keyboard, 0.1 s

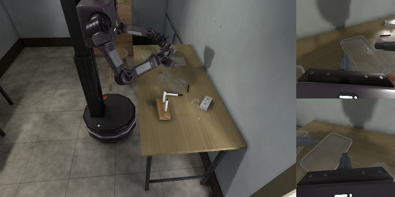R 250 818 1217, 69 57 44, 55 -1 -84, 0. L 247 816 1359, 73 58 -35, -44 1 -90, 0. Base. Camera 1614, 2 71 71, 100 -3 0

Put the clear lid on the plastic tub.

R> a1 r2 w18 q2 L> a6 r3 w18 q2
